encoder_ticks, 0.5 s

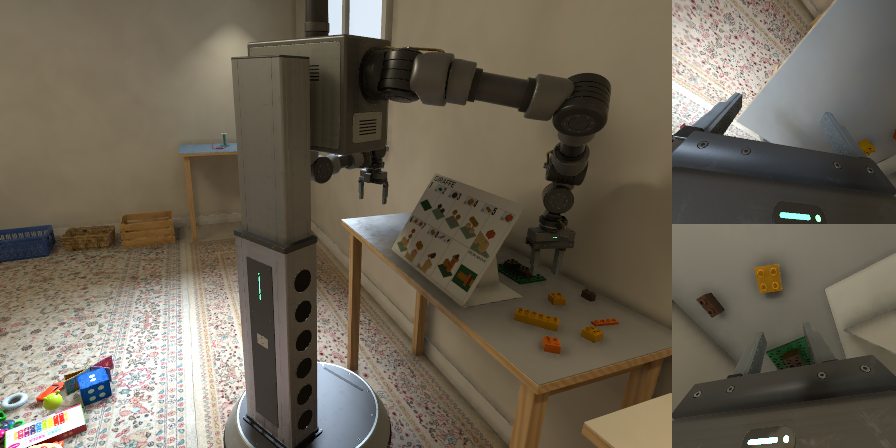R joints 74 70 -119 90 -46 -6 64, 377 -558 64, 1 0 -100, -72 70 -1, 52. L joints 30 -4 -6 73 -1 -103 8, 589 194 89, 0 0 -100, 0 -100 0, 110. Torso joints 820. Base. Camera -809 -823 551, 71 62 -32, 66 -75 1
2891,2846,698,3078,1523,1981,2772,52,2385,2007,1980,2884,2039,872,2136,110,820,0,0,2048

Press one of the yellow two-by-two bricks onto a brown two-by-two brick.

2847,2905,698,3030,1569,2023,2747,52,2385,2007,1980,2882,2039,873,2136,110,820,0,0,2048
